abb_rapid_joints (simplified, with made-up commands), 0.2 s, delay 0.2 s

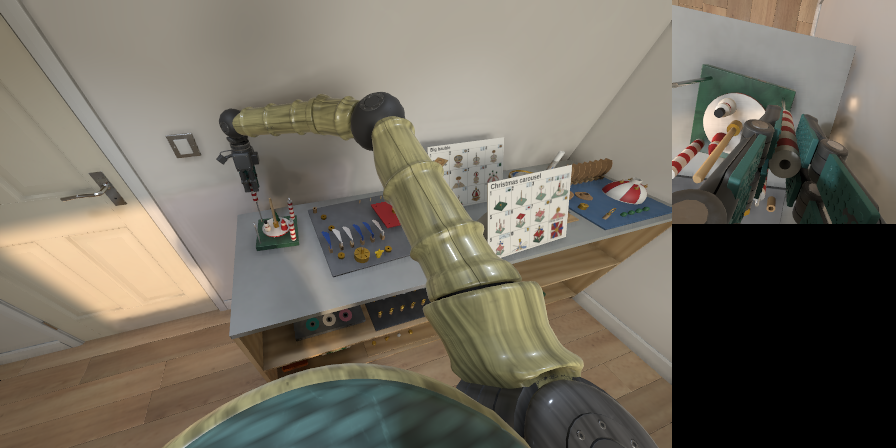R joints 108 11 62 62 118 77 143, 935 16 1013, 1 2 -100, 98 -18 0, 15. Torso joints 634. Base. Head -21 42. Camera 128 -30 1489, 69 -26 -68, -35 -94 0
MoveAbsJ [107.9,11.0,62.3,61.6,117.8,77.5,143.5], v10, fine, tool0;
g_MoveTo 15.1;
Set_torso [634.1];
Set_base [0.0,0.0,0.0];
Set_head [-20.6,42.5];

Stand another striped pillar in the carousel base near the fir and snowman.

MoveAbsJ [107.5,10.9,62.1,61.5,117.7,77.2,143.5], v20, fine, tool0;
g_MoveTo 9.7;
